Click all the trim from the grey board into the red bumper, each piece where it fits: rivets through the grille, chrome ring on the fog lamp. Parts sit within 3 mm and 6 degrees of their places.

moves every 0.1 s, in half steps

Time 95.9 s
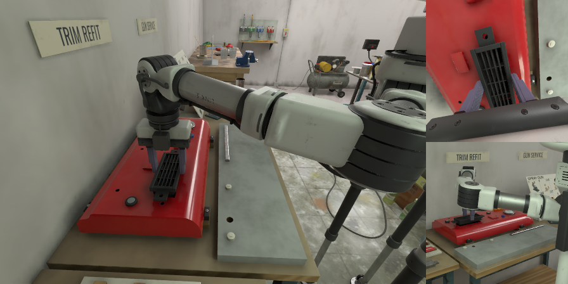C530 R474578350500600500600500498057e549526301

R500510498
R500510500
R500508500498500500500
R500508500
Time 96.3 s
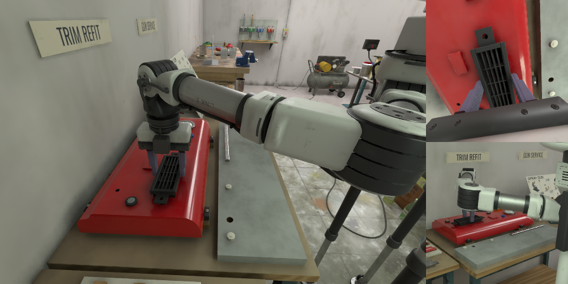C530 R474580350500600500600500498057e549527301

R500512500
R502518500
hold
R500504500
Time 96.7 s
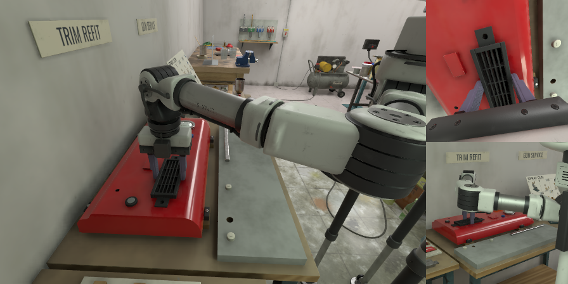C530 R474582350500600499600500498057e549528301

hold
hold
R500502500500500500511
hold
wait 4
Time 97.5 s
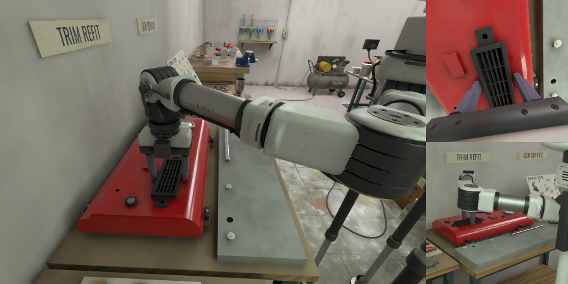C530 R474582350500600499600500498068e549528301

R498488500
R498464500
R511450492500500500464
R532452474
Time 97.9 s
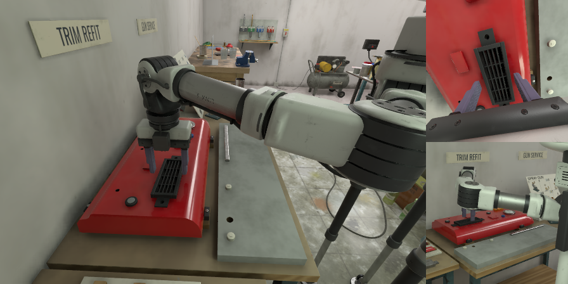C530 R474576349500600499600500498068e550525301

R553466456
R569484443e570502447
R578496435
R579500433502500500500
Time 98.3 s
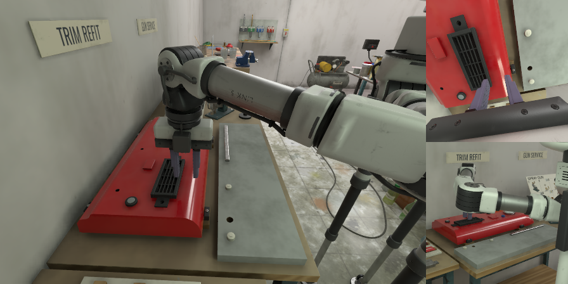C530 R488572338499600499600501498032e564524290

R580502435
R580504435
R573520440
R560546451
